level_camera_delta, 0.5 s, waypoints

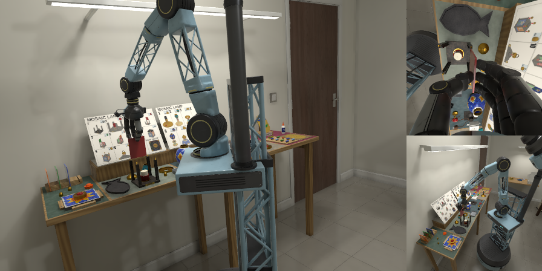R -381 258 1398, -8 99 12, -57 -14 81, 0, tips 0 -12 176, 30 10 178, 0 9 178, -30 9 178. Base. Camera 502, -2 20 98, 100 9 0

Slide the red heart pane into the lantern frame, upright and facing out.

R500560501t500522488i500487494m500487494r500486494
